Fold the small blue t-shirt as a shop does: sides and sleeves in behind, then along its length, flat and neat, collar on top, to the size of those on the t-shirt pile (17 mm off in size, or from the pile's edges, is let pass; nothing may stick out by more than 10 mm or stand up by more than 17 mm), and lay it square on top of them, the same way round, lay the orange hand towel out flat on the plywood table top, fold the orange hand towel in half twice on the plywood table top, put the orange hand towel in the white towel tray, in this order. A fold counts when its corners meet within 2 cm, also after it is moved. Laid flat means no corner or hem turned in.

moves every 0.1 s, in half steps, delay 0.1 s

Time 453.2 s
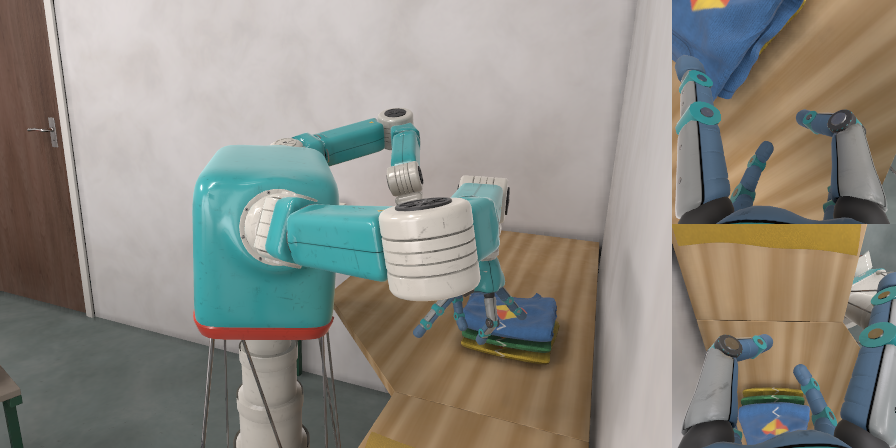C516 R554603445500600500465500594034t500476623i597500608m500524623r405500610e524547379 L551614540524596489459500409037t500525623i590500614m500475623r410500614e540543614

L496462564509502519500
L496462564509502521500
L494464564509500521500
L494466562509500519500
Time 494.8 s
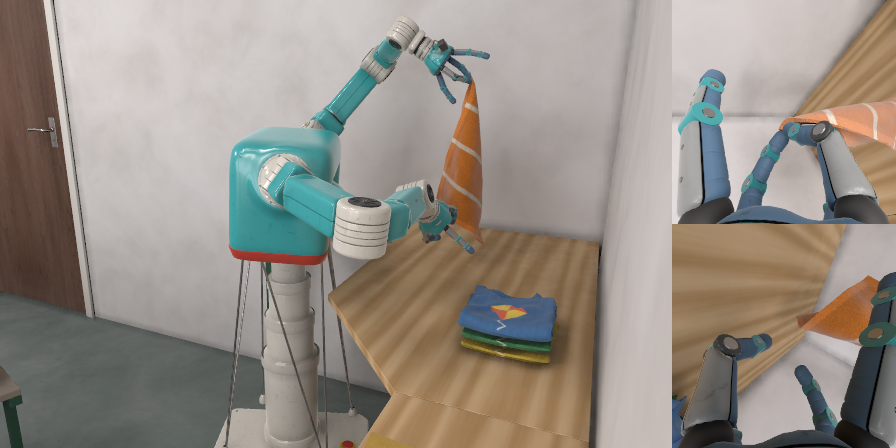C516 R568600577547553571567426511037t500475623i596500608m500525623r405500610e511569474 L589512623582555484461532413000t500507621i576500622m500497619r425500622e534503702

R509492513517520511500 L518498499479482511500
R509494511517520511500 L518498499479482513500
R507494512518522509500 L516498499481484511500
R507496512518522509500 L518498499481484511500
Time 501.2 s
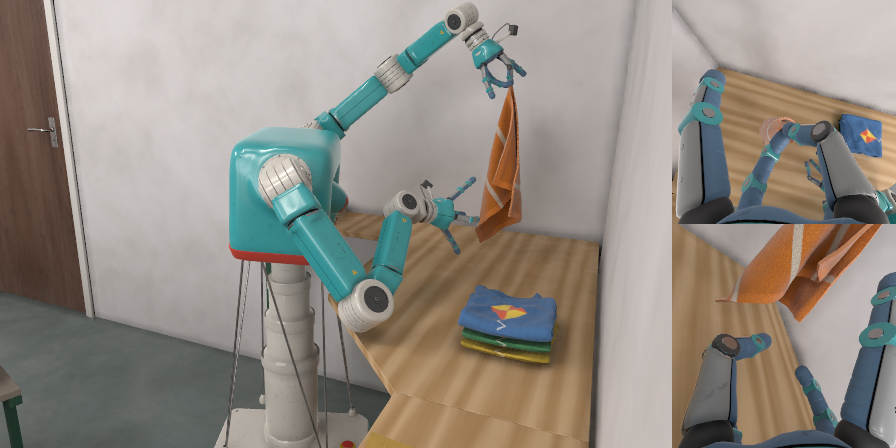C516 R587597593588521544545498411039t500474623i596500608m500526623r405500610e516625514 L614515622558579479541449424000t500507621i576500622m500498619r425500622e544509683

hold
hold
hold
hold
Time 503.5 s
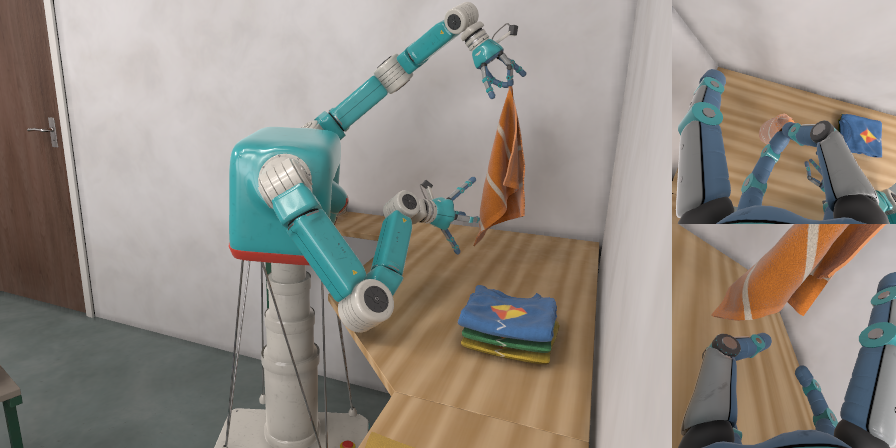C516 R587597593588521544545498411039t500474623i596500608m500526623r405500610e517624513 L614515622558579479541449424000t500507621i576500622m500498619r425500622e544509683

Re537442454
Re539434456
Re536432460
R498496500e534432468
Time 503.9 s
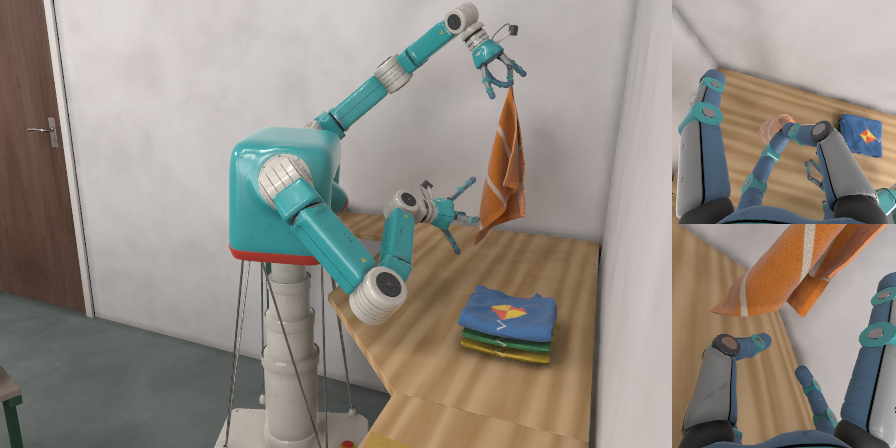C516 R587597593588521544545498411039t500474623i596500608m500526623r405500610e523614505 L614515622558579479541449424000t500507621i576500622m500498619r425500622e544509683

Re521454479
R500496498500500500500
R498498500
hold
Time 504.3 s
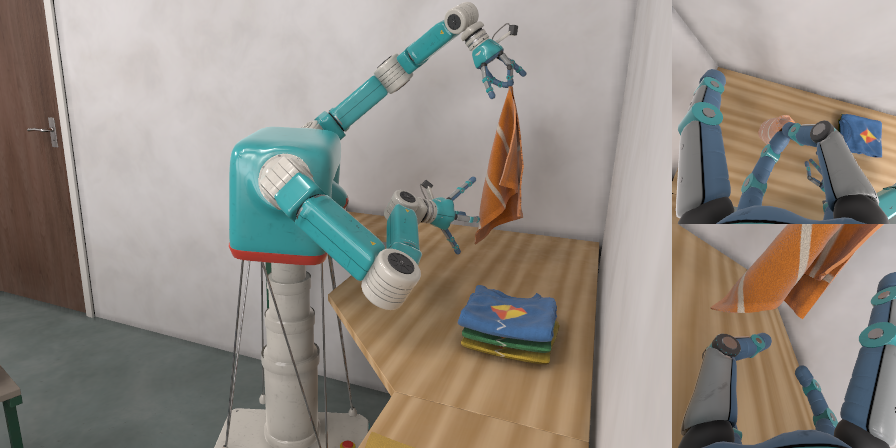C516 R587597593588521544545498411039t500474623i596500608m500526623r405500610e527604501 L614515622558578479541449424000t500507621i576500622m500498619r425500622e544509683

hold
hold
hold
hold
R508496496500496500500
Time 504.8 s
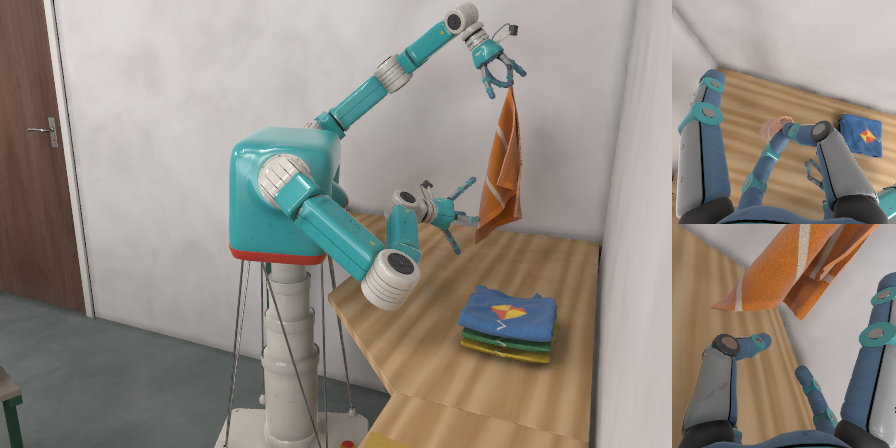C516 R587597593588521544545498411039t500474623i596500608m500526623r405500610e527605501 L614515622558579479541449424000t500507621i576500622m500498619r425500622e544509683

R520494493502492500500e493496488
R533494490502488500500e489496483
R541494490502484500500
R545494491502482498500
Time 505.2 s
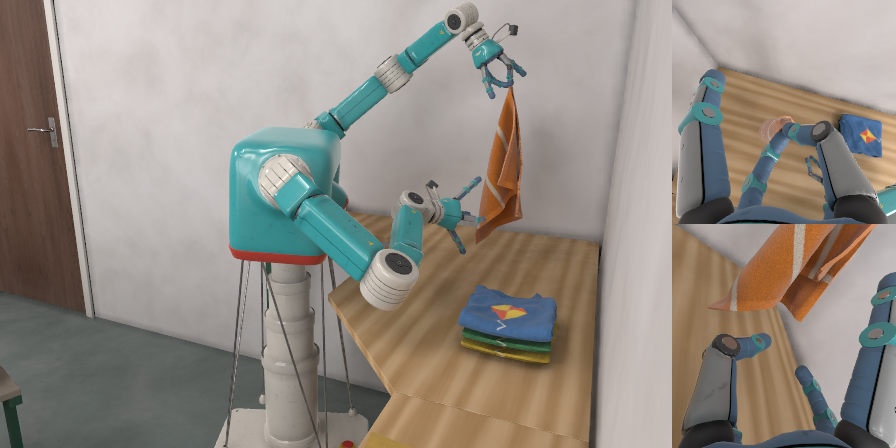C516 R591596592585520549550499413039t500474623i596500608m500526623r405500610e526604499 L614515622558579479541449424000t500507621i576500622m500498619r425500622e544509683

R545492491502482498500
R540494494502484500500
R538494498502486500500
R536494502500486500500
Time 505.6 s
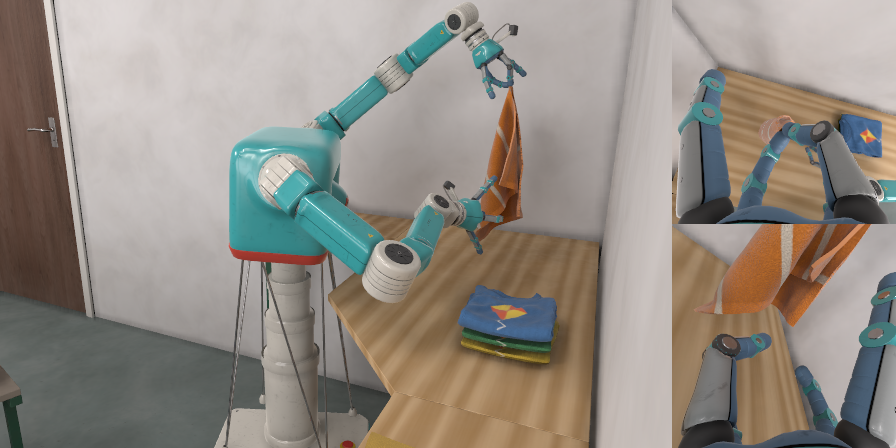C516 R601596591578519559561500420039t500474623i596500608m500526623r405500610e527597495 L614515622558579479541449424000t500507621i576500622m500498619r425500622e544509683

R536494504500488498500
R536496506500488498500
R536496508502488500500
R536494508502490500500
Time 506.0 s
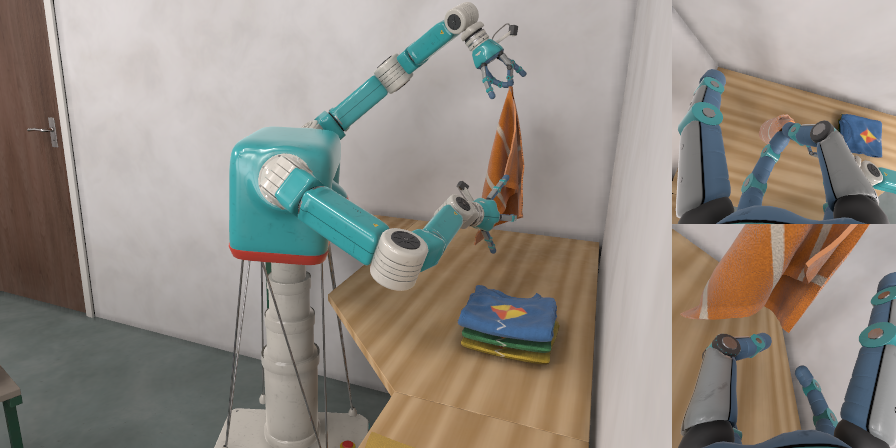C516 R610595592571518568569500427039t500474623i596500608m500526623r405500610e532589496 L614515622558579479541449424000t500507621i576500622m500498619r425500622e544509683

R532496508500492498500
R524496505500494498500
R516498505500494500500
R508498502
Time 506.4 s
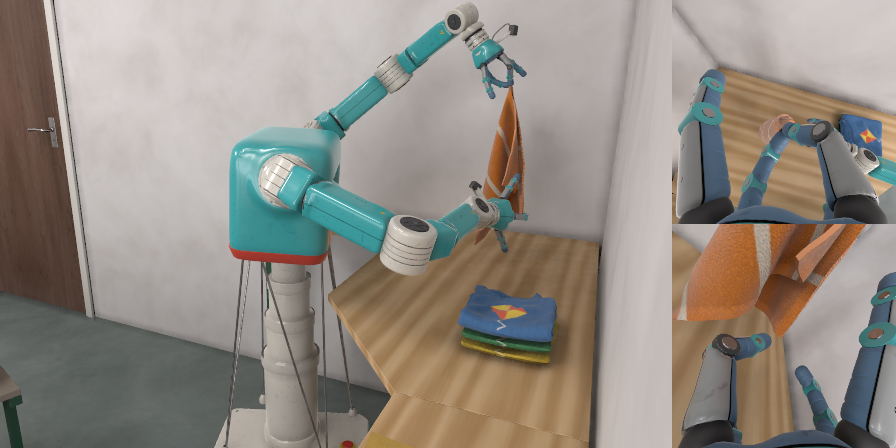C516 R616595593567517572573500431039t500474623i596500608m500526623r405500610e536584498 L614515622558579479541449424000t500507621i576500622m500498619r425500622e544509683

hold
hold
hold
R498496502
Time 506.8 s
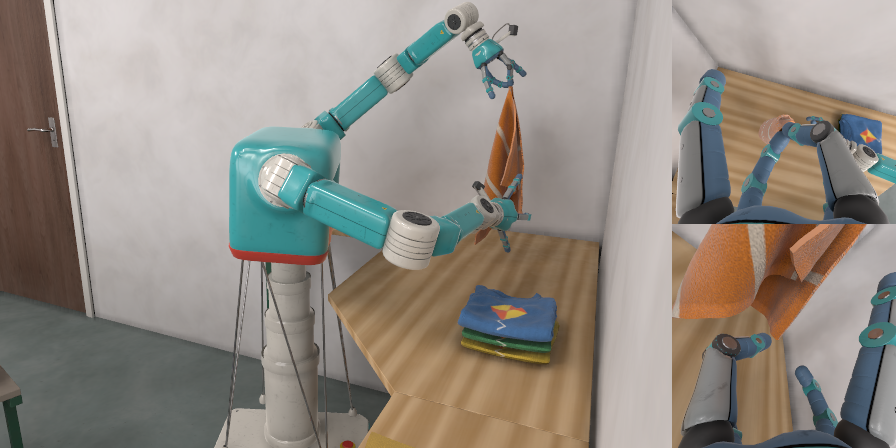C516 R617595594567517573574500432039t500474623i596500608m500526623r405500610e536583498 L614515622558579479541449424000t500507621i576500622m500498619r425500622e544509683

hold
R498494502
hold
R498496502
hold
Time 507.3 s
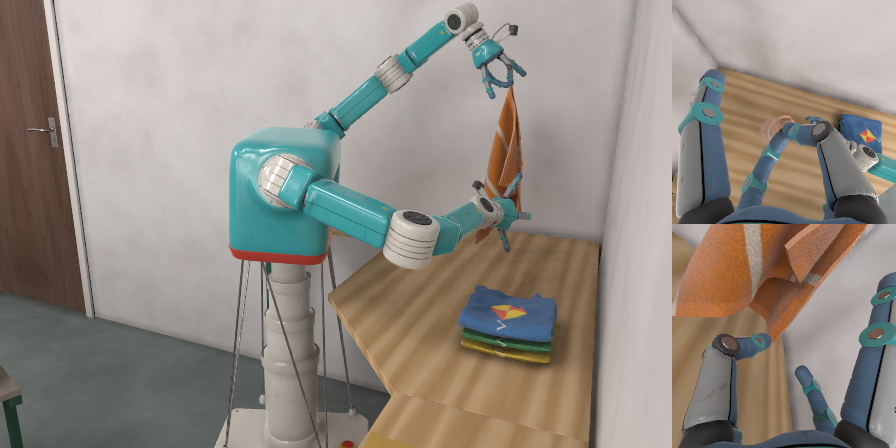C516 R617594594567517572574500432039t500474623i596500608m500526623r405500610e536583498 L614515622558579479541449424000t500507621i576500622m500498619r425500622e544509683

hold
hold
hold
hold
R502496506
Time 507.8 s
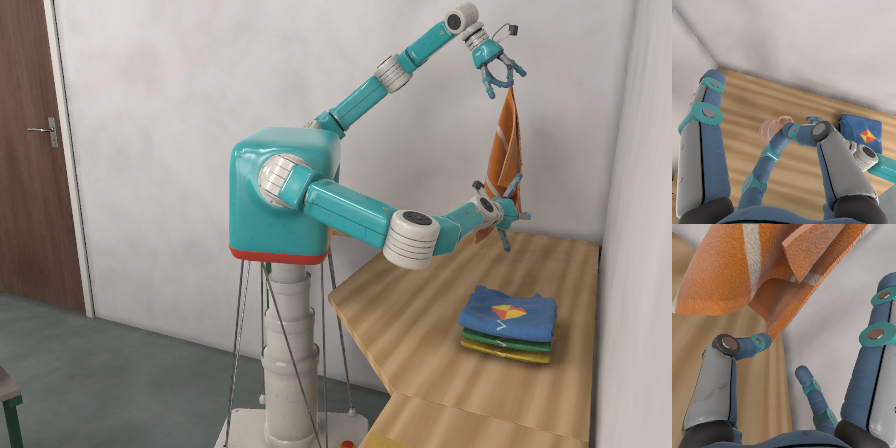C516 R617594594567517572574500432039t500474623i596500608m500526623r405500610e537583499 L614515622558579479541449424000t500507621i576500622m500498619r425500622e544509683

R507496512500502500500
R513496521500504498500
R517496525500504498500e516504527
R521496525500504500500e518498529
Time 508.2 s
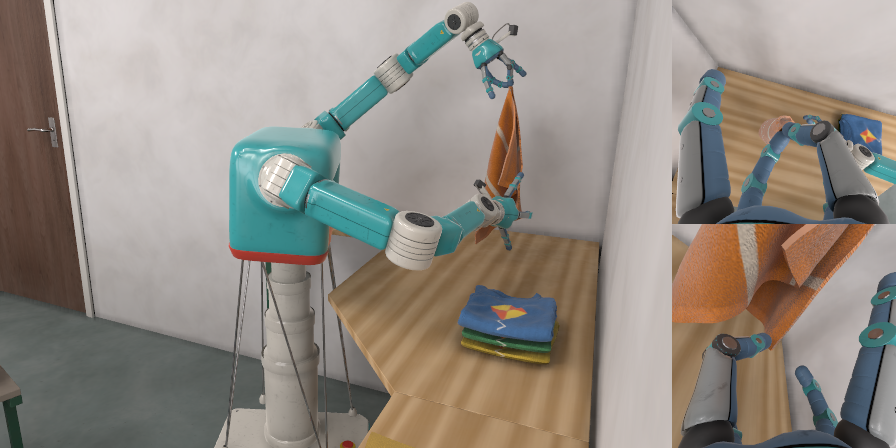C516 R619594597568517571572500431039t500474623i596500608m500526623r405500610e538584501 L614515622558579479541449424000t500507621i576500622m500498619r425500622e544509683

R521494525
R518494527500504500500
R519494525
R515496521
